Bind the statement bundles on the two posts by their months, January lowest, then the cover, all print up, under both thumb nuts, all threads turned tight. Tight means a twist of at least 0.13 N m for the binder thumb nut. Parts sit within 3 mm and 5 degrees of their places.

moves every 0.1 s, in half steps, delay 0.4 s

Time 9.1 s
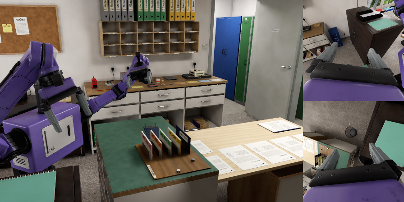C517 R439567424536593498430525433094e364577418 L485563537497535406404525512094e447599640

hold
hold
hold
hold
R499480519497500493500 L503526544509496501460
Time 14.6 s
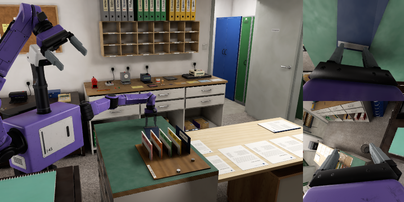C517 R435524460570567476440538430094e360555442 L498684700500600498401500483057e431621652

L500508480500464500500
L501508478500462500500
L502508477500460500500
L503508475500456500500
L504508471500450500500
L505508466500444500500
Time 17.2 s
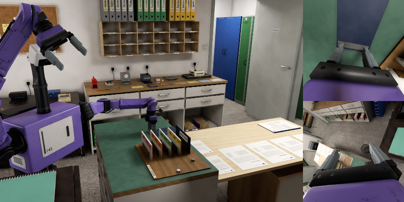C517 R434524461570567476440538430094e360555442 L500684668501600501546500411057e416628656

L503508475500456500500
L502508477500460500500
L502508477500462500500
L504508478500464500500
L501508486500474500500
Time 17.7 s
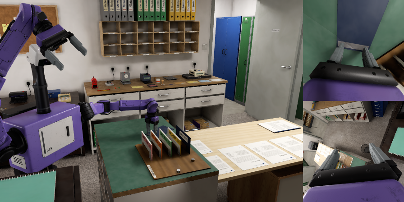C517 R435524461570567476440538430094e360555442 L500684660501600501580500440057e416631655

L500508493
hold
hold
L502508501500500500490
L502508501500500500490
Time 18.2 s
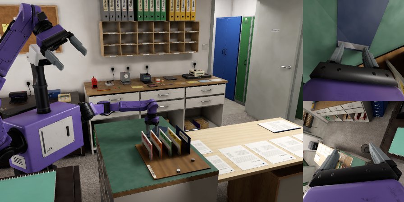C517 R435524461570567476440538430094e360555442 L500684656500600501591500459057e416632655

L502506501500500500490
L500500500500500500489
hold
hold
hold
hold
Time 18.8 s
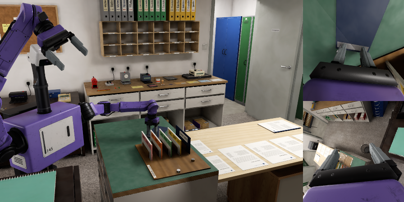C517 R435524461570567476440538430094e360555442 L501686657500600501591500459036e416633655

L500468500
L501436496500502500500
L506410482500514497500
L514410463500530497500
L524418443500548497500
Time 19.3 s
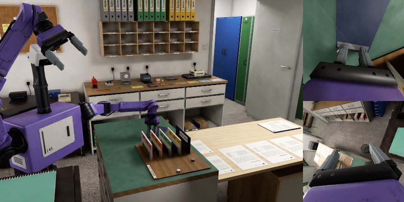C517 R435524461570567476440538430094e360555442 L501686657500600501591500459036e416633655

L530428428500562500500
L533434420500570500500
L536438417500572497500
L536448417500570497500
L534460416498570496500
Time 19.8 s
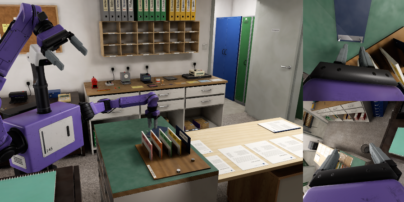C517 R435524461570567476440538430094e360555442 L502669651502600501584499446036e419628655

L533474418500572497500
L533482418500572497500
L534488419500572497500
L536490417497570498500
L534492416497570498500
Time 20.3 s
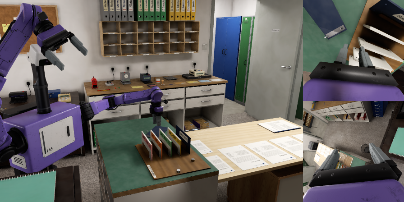C517 R435524461570567476440538430094e360555442 L511656631504600499540498408036e430620652

L533496418498570496500
L533502418498572496500
L533508418498572496500
L533512418500572497500
L533514420498570496500
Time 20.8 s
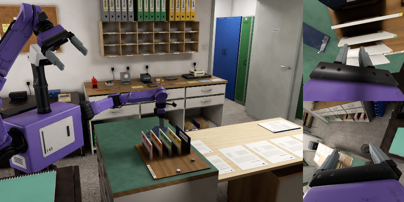C517 R435524461570567476440538430094e360555442 L517653615504600496491497400036e439616648

L532522425498564496500
L527530436498556496500
L516526457500536497500
L507514480498518499500
hold
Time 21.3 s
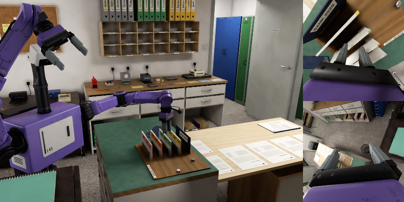C517 R435524461570567476440538430094e360555442 L524655597503600494440497420036e449611640

hold
hold
L500526500501524498500
L500554497502546497500e502518501
L497576498504556495500
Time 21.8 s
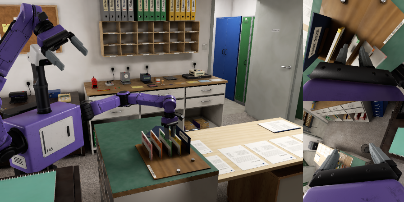C517 R435524461570567476440538430094e360555442 L528659588502600492421497439036e454610635

L497578498501548496500
L498568499500530497500
L498554499
L501532498
L501514498500500500464
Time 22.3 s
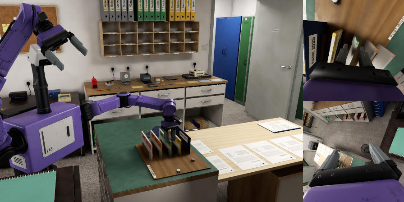C517 R435524461570567476440538430094e360555442 L527667587502600492410499457036e455612635

hold
hold
hold
hold
hold
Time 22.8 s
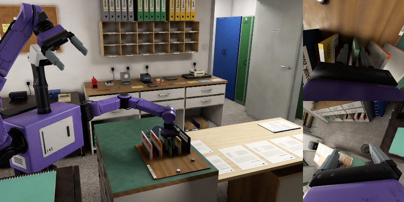C517 R435524461570567476440538430094e360555442 L527677587502600492405500469018e455614635

L500466500
L499430502498500499500
L497390510494494498500
L496374522488488499500
L493368540480478500500
L491370553473472500500
L490374565466466500500
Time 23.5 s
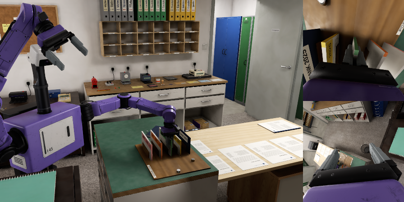C517 R435524461570567476440538430094e360555442 L527671587502600491405499469012e454612636

L488380571463464500500
L490408579457460501500
L489442586453456500500
L489474593450452501500
L489490596450452501500
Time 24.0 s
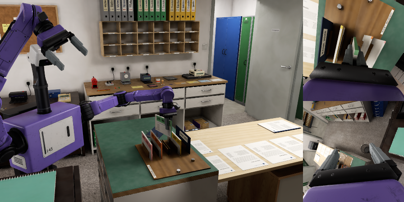C517 R435524461570567476440538430094e360555442 L526645596506597476411494455012e448611641

L489496596450452501500
L489500596450452501500
L491500597451452499500e438540521
L491502597451452499500
L493516599451452499500
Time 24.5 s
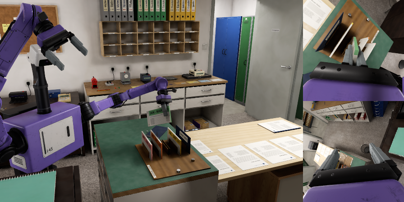C517 R435524461570567476440538430094e360555442 L524633615518583448430473433012e436617650

L491532600448452500500
L492550603448452500500
L494558604448452500500
L492562606451452499500
L492562606451452499500
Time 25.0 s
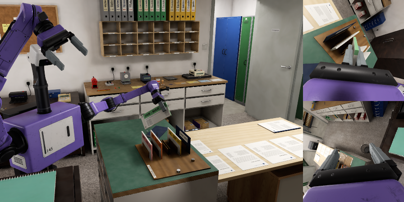C517 R435524461570567476440538430094e360555442 L523634638544557430459443428012e421630654

L491562607451450499500
L491562607450450501500
L490562609450450501500
L492562610450452501500
L490564609451452499500
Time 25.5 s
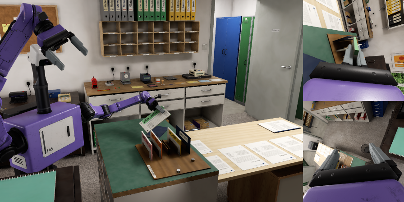C517 R435524461570567476440538430094e360555442 L522645659567532433481420443012e414641653

L491566605453456500500
L492566579466466500500
L496560546480480500500
L499540519493490500500
hold
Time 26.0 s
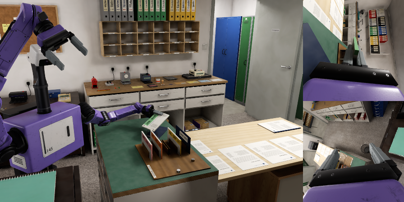C517 R435524461570567476440538430094e360555442 L520661686590508457498403477012e415652647

L500504500
hold
L500498500499500502500
hold
hold
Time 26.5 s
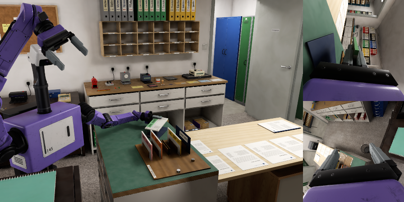C517 R435524461570567476440538430094e360555442 L519671694595503468500401490012e418654646

L498498499
hold
hold
L500504500500502500500
L503508500500504500500
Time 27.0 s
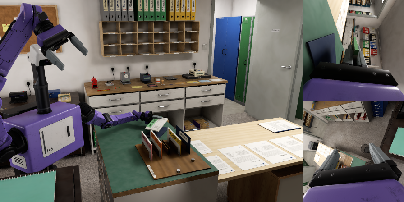C517 R435524461570567476440538430094e360555442 L519671694595504468501401490012e418654646

L503512500
L502512501
L500512500
L500510500
L501512496
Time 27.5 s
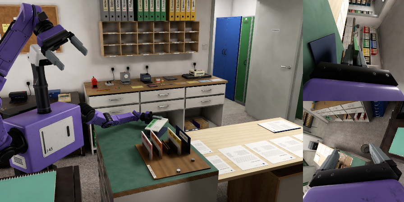C517 R435524461570567476440538430094e360555442 L519672694594504467501401490012e419653646

L502512494502500501500
L502516494
L501516496
L498512499503500502500
L497504500506500502500
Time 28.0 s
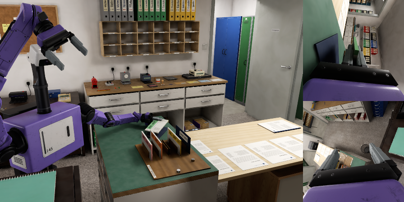C517 R435524461570567476440538430094e360555442 L520675694594504466501401490012e422652645

L497498500506500502500
L497498500
hold
hold
hold
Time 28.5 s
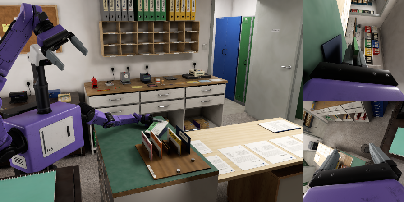C517 R435524461570567476440538430094e360555442 L520677694594506467502401486012e422652645

hold
L498498499
L500498497
hold
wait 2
L500498500500500500540
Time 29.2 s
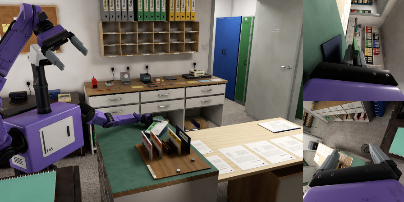C517 R435524461570567476440538430094e360555442 L520677694594507467502401486012e421653645

L500498500500500500540
L500498500500500500532
hold
L497500500
L485500504501500506500
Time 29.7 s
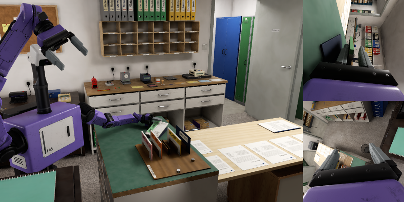C517 R435524461570567476440538430094e360555442 L520677693594507467502401486048e421653645

L471500509503500512500
L458500514508500523500
L451500516512500531500
L445502517515500538500
L445502517513500539500
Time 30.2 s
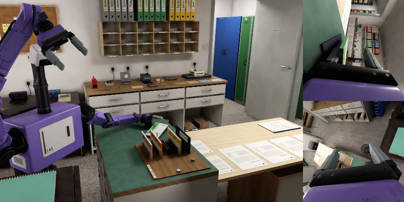C517 R435524461570567476440538430094e360555442 L518678694594510467505401486065e419653646

L445500517511500535500
L449496515510500527500
L461486513505500516500e465472514
L473476510
L486478505
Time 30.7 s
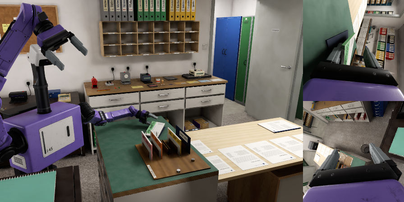C517 R435524461570567476440538430094e360555442 L508678698589534469528407477065e408650649

L494486501
hold
hold
hold
L500488448513520502471
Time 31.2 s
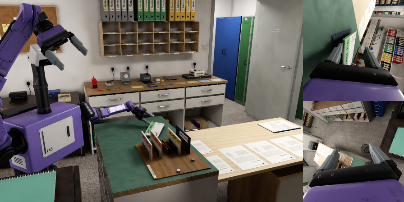C517 R435524461570567476440538430094e360555442 L501674700585544470537411474065e400645652

L501474397528540506500
L500462354540556507500
L497462347542558506500
L497462347541560508500
L498464350541560508500
L497464352541560508500
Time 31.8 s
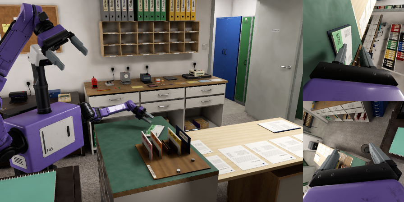C517 R435524461570567476440538430094e360555442 L501673693581547465535413465036e397644652

L495464353541560508500
L497462354541560508500e521442518
L497462354540562509500e536440519
L499464356541560508500e547442517
L497464357541560508500e564442514
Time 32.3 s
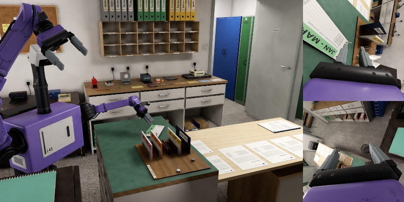C517 R435524461570567476440538430094e360555442 L500664657557566452512435425036e390635655

L497466357541560508500
L496468359540560509500
L498482360540560509500
L500498361541560508500
L500512361541560508500
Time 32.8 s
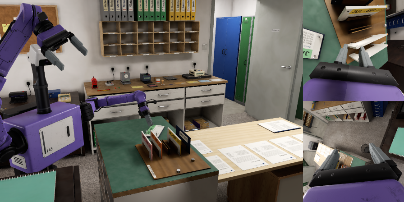C517 R435524461570567476440538430094e360555442 L499656626531584456477462411036e401623658

L500518364540558507500
L501526377535552506500
L501532397531544505500
L501526434520528502500
hold
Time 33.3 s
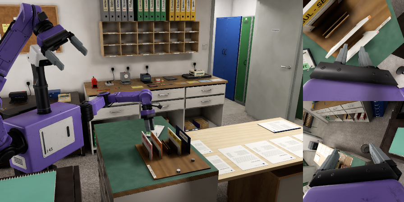C517 R435524461570567476440538430094e360555442 L498654595509597476439487422036e428615654

hold
hold
L499500502
L500504500500504500500
L501528498501526498500
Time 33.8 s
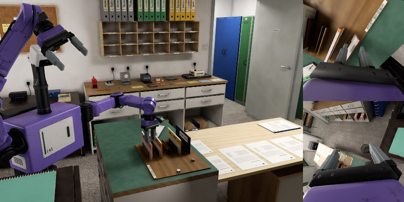C517 R435524460570567476440538430094e360555442 L498659578503600492421498438036e443615646

L500554500500548497500
L500574500500556497500
L499578502500548497500
L500568500500530497500
L500554497
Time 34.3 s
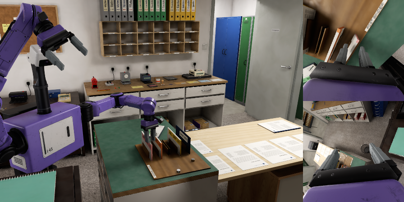C517 R435524461570567476440538430094e360555442 L498662578503600492416498445036e442615646

L500532497
L500514500500500500464
hold
hold
hold
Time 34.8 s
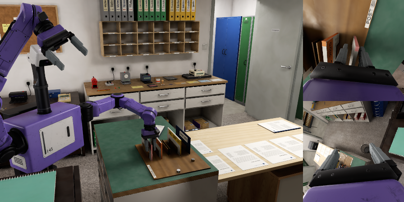C517 R435524461570567476440538430094e360555442 L498676578502600491405499470036e442617646

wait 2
L500464500
L500426503498498499500
L503394520491490499500
L504388542480480498500
L507394572466464495500e416492540
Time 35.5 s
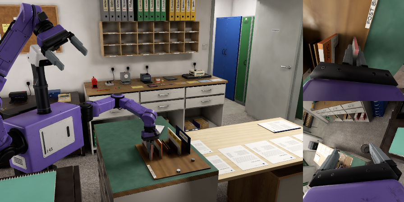C517 R435524461570567476440538430094e360555442 L498677578502600491405499469012e442617646

L506406591455456497500e395498545
L508424602450450498500e391506542
L509438603448448497500e393514531
L512454605448448497500
L512470605451448496500
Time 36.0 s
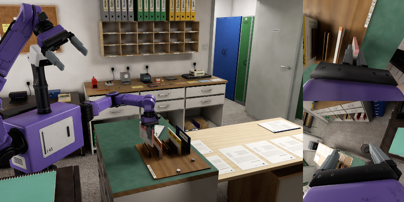C517 R435524461570567476440538430094e360555442 L499654588507596474412494453012e429615653

L513480608451450496500
L513484608449448495500
L513484611448448497500
L513484611448448497500
L515486612448450497500
